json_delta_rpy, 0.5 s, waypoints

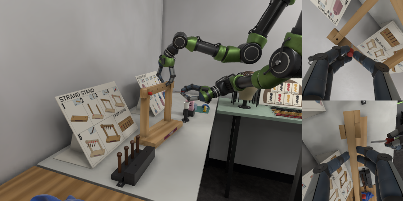R 623 -100 268, 0 0 -100, -99 17 0, 10, tips 0 -13 144, 12 14 146, -12 14 146. L 515 -89 225, 99 -13 -7, 6 77 -64, 2, tips 0 9 145, 12 -14 146, -12 -7 146. Base. Camera 328 928 442, 33 -91 -25, -94 -35 3

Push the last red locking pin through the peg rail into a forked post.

{"right": {"position": {"x": 0.0, "y": -0.5, "z": -0.8}, "grip": 0.00, "thumb": {"thumb_x": 0.0, "thumb_y": 21.4, "thumb_z": -11.1}, "index": {"index_x": 0.0, "index_y": -17.9, "index_z": -7.8}, "middle": {"middle_x": 0.0, "middle_y": -17.9, "middle_z": -7.8}}, "left": {"position": {"x": 8.4, "y": -41.9, "z": 21.6}, "rotation": {"roll": -6.7, "pitch": -7.5, "yaw": 0.6}, "grip": 0.00, "thumb": {"thumb_x": 0.0, "thumb_y": -4.0, "thumb_z": -2.0}, "index": {"index_x": 0.0, "index_y": 6.9, "index_z": -2.0}, "middle": {"middle_x": 0.0, "middle_y": 1.0, "middle_z": 0.0}}}
